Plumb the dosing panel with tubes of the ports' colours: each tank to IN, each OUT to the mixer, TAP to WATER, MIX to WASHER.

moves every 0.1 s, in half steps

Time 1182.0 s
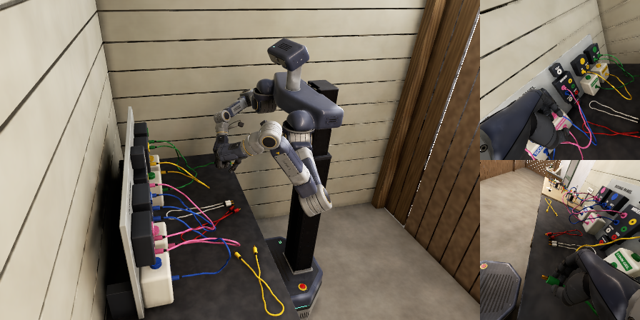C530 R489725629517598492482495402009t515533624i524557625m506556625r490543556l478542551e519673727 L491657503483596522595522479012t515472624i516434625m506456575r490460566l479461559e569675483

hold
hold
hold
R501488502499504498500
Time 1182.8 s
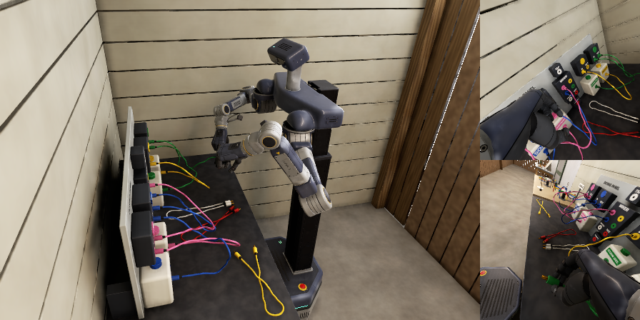C530 R487714629522597491470498404009t515533624i524557625m506556625r490543556l478542551e518668728 L491657504483596522595522479012t515472624i516434625m506456575r490460566l479461559e569676483

R492422507505524488500e487442506
R494422508504524486500t502521492i497489496m500490495
R495422510504522483500t502522492i497488496
R493424516503520482500
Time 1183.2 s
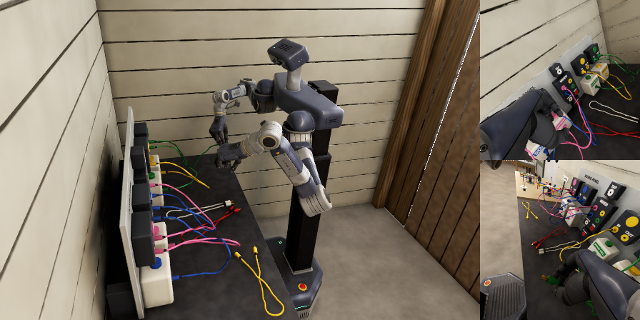C530 R486697631531595490455506411009t515533624i524557626m506556625r490543556l478542551e516657729 L491657504483596522595522479012t515472624i516434625m506456575r490460566l479461559e569676483

R494426524503516479500e504458502 Le498500501
R495426528502516477500e508456501
R496426530500514476500e510462502
R499426530500514476500
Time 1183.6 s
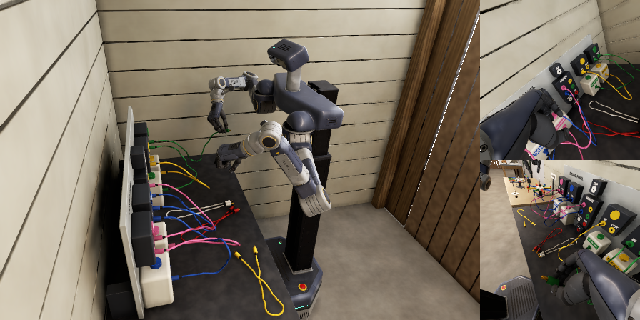C530 R485680637545588486446515417009t515533624i524557626m507556625r490543556l478542551e518648729 L491656504483596522595522479012t515472624i516434625m506456575r490460566l479461559e568676483

R498428531500514476500
R498434531500514476500
R498438528500512479500e505468496
R498454520500508484500e502474496
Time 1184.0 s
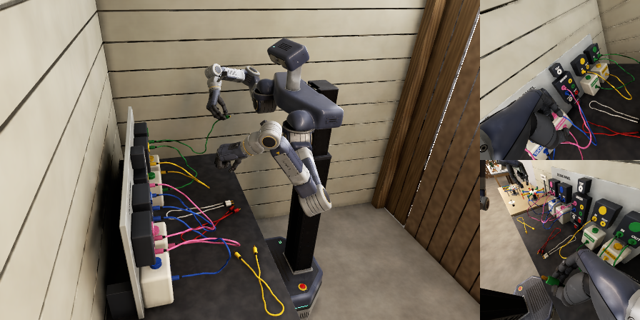C530 R485665643558580482441525423009t515533624i524557626m507556625r490543556l478542551e519642729 L491657504483596522595522479012t515472624i516434625m506456575r490460566l479461559e569676483

R500472513501504489500e500482497
R502486506500502494500
hold
hold
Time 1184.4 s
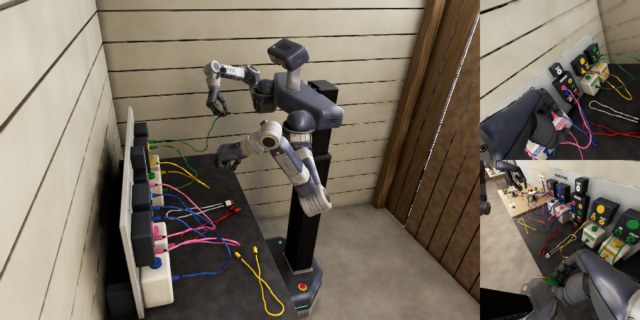C530 R485663644560577481441527424009t515533624i524557626m507556625r490543556l478542551e520639729 L491657504483596522595522479012t515472624i516434625m506456575r490460566l479461559e569676483

hold
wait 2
Re487520500
Re477540501
R501500502e475542498
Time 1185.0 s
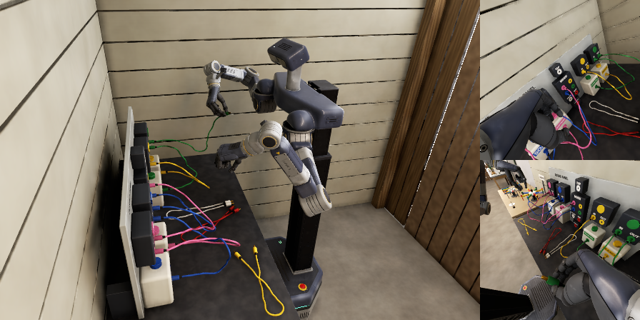C530 R485663644560577481441527424009t515533624i524557626m507556625r490543556l478542551e517644729 L491657503483596522595522479012t515472624i516434625m506456575r490460566l479461559e569676483

Re485522497
hold
hold
hold
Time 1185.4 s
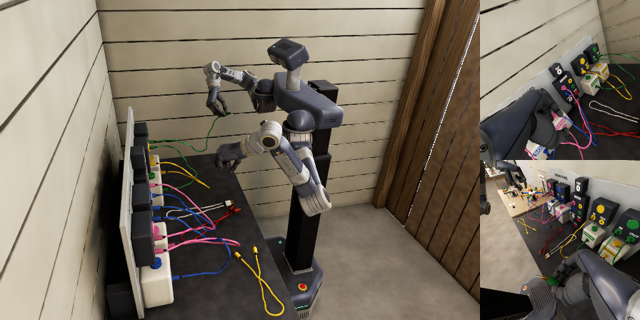C530 R485663644560577481441527424009t515533624i524557626m507556625r490543556l478542551e516646729 L491657504483596522595522479012t515472624i516434625m506456575r490460566l479461559e569676483

hold
hold
B500504500
B501512500
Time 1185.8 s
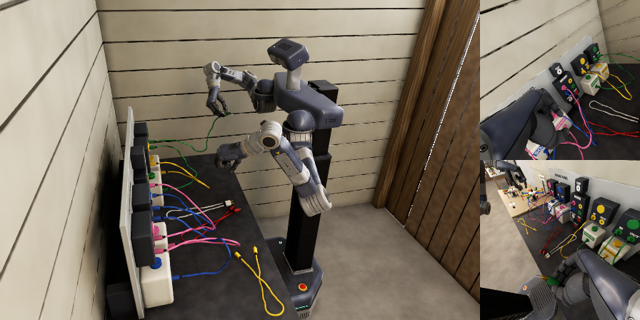C530 R485663643560577481441527424009t515533624i524557626m507556625r490543556l478542551e516646728 L491656503483596521595522479012t515472624i516434625m506456575r490460566l479461559e569676483

B502523500
B502534499
B503544499
B504551499
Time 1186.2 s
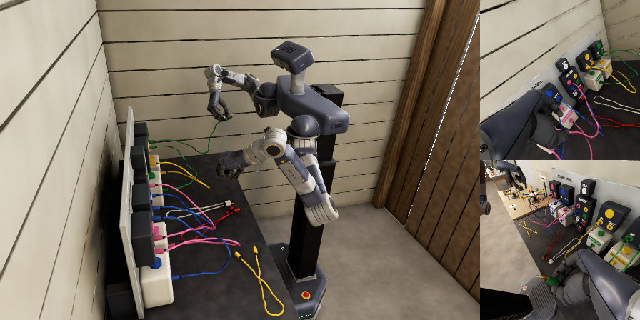C530 R488663627560577481441527424009t515533624i524557626m507556625r490543556l478542551e518646715 L493657487483596522595522479012t515472624i516434625m506456575r490460566l479461559e571676469

B504556499
B504560499
B504562499
B504561499
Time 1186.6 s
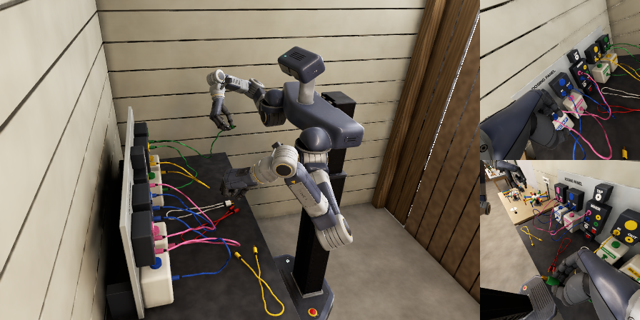C530 R492663601560577480441527424009t515533624i524557626m507556625r490543556l478542551e523646689 L497657461483596522595522479012t515472624i516434625m506456575r490460566l479461559e575676443

B504559499
B504555499
B503548499
B503540500
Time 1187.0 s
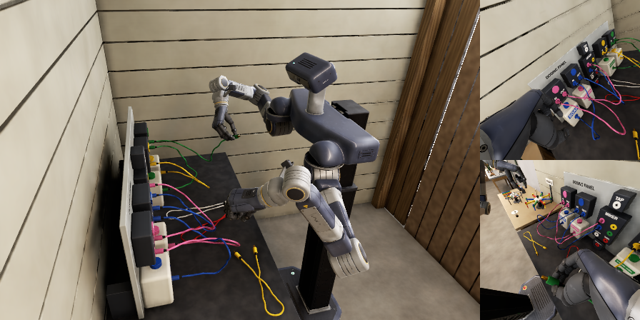C530 R496663579560578481441527424009t515533624i524557626m507556625r490543556l478542551e528646665 L501657439483596522595522479012t515472624i516434625m506456575r490460566l479461559e579676419

B502531500
B501521500
B501510499
hold
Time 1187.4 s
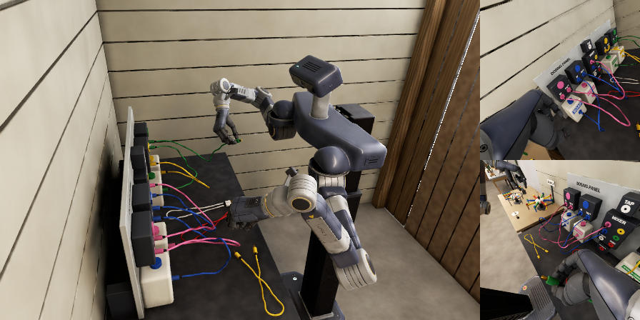C530 R498663570560578481441527424009t515533624i524557626m507556625r490543556l478542551e530647655 L503657430483596522595522479012t515472624i516434625m506456575r490460566l479461559e580675410

hold
hold
hold
hold
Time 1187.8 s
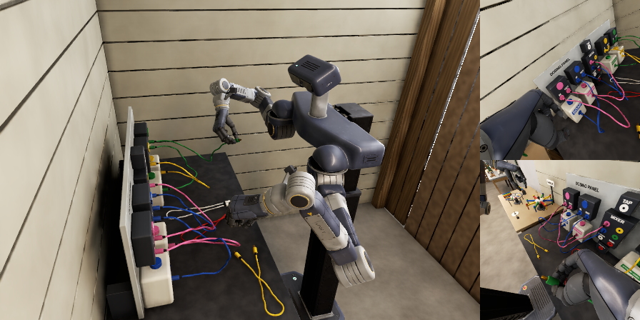C530 R498663571560577480441527424009t515533624i524557626m507556625r490543556l478542551e529646656 L502657431483596522595522478012t515472624i516434625m506456575r490460566l479461559e580676410

R498502501502506499500
R491510511504512499500
R479516518506520498500
R470520523507526496500
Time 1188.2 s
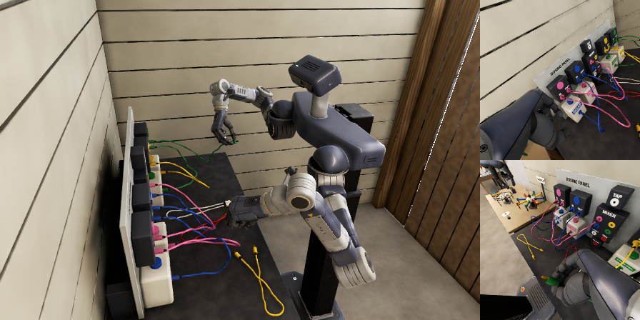C530 R495665572559577477435530430009t515533624i524557626m507556625r490543556l478542551e531646656 L502657430483596522595522479012t515472624i516434625m506456575r490460566l479461559e580676410

R463522524510532497500
R457524521512534495500e511480501
R452526520510534494500e504480499
R449528520509534495500e500482497
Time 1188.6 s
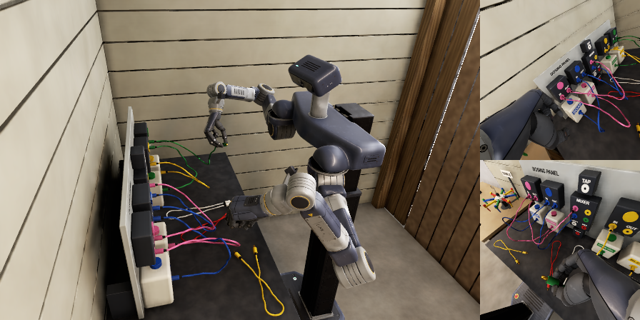C530 R484671577555577468420538454009t515533624i524557626m507556625r490543556l478542551e534643656 L502657430483596522595522479012t515472624i516434625m506456575r490460566l479461559e580676410

R446530517508536493500e493482495
R445532516509536492500
R445534513509534492500
R447534509506534492500
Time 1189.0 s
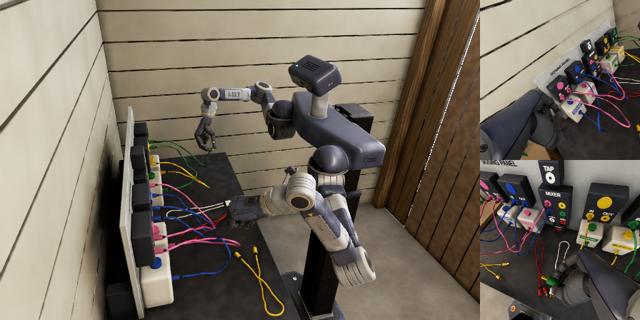C530 R471679580550575458414546479009t515533624i524557626m507556625r490543556l478542551e531640655 L502657431483596522595522479012t515472624i516434625m506456575r490460566l479461559e580676410

R449534505506534492500
R452534502508534491500e471482488
R456536498507536489500e469480485
R459536493505536490500e470490486
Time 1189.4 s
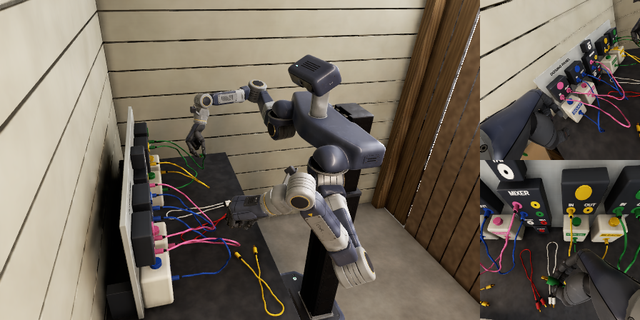C530 R460687580544574449416554504009t515533624i524557626m507556625r490543556l478542551e524637652 L502657431483596522595522479012t515472624i516434625m506456575r490460566l479461559e580676410

R464536489503534492500e468514490
R467534486502534490500e464520489
R470534481504534489500
R475534477504536489500
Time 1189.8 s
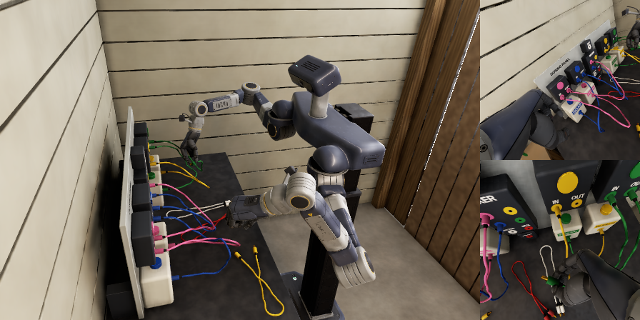C530 R452695575536572440424560526009t515533624i524557626m507556625r490543556l478542551e517639650 L502657431483596522595522479012t515472624i516434625m506456575r490460566l479461559e580676410

R481532472501536489500
R484530469499534490500
R484528466498534489500
R487526464498536489500e462510477
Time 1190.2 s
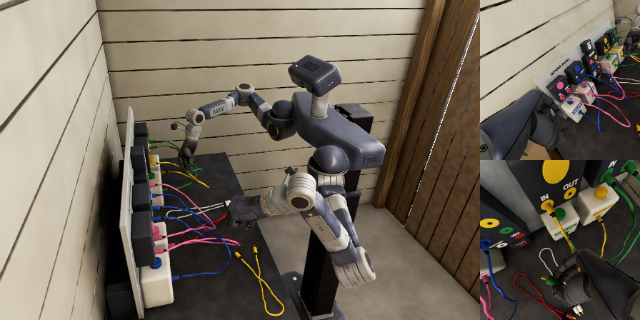C530 R447701568525568431440566544009t515533624i524557626m507556625r490543556l478542551e510639645 L502657431483596522595522479012t515472624i516434625m506456575r490460566l479461559e580676410

R489524462498536489500e465520480
R490522461497534490500
R487518461497534490500
R485512461497536490500
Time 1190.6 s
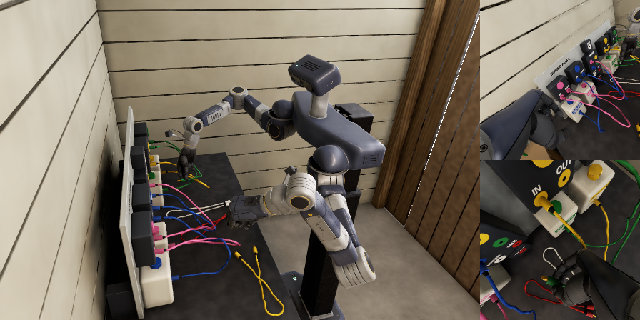C530 R443706559511565425459572556009t515533624i524557626m507556625r490543556l478542551e502641641 L502657431483596522595522479012t515472624i516434625m506456575r490460566l479461559e580676410

R482508460494536490500
R476506463494534490500
R471502467492534491500e469496466
R466496469493532492500
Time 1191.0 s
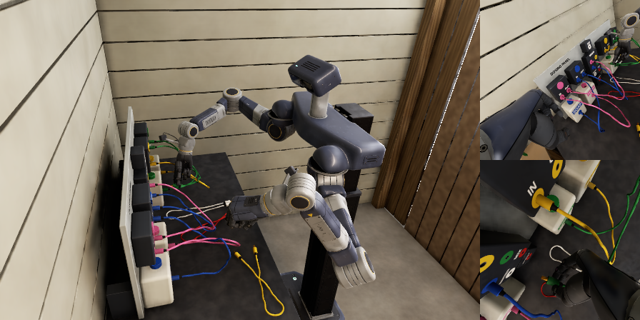C530 R437707550496561421480577561009t515533624i524557626m507556625r490543556l478542551e495641634 L502657430483596522595522479012t515472624i516434625m506456575r490460566l479461559e580676410

R462492477495524494500
R462490483496516495500
R467490489499510498500
R474490494
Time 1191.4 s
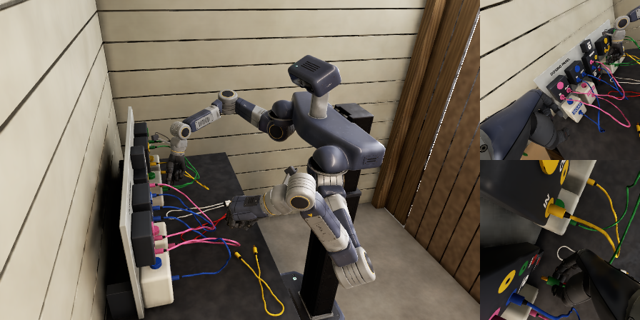C530 R428705547489560421489579561009t515533624i524557626m507556625r490543556l478542551e490642628 L502657430483596522595522479012t515472624i516434625m506456575r490460566l479461559e580676410

R482492497
R489496499498500501500
R494498500
R500498500
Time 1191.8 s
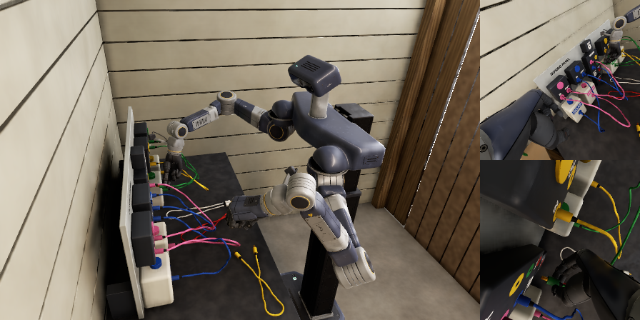C530 R426705546489559420488579560009t515533624i524557626m507556625r490543556l478542551e489643626 L502657430483596522595522479012t515472624i516434625m506456575r490460566l479461559e580676410

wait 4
R503498503
hold
R503498503
hold
hold
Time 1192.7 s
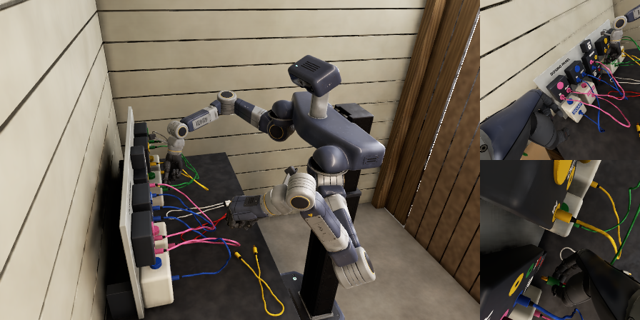C530 R426704546489559420488579560009t515533624i524557626m507556625r490543556l478542551e489642626 L502657430483596522595522479012t515472624i516434625m506456575r490460566l479461559e580676410

hold
R494498500
R486500499
R477500498500500497500
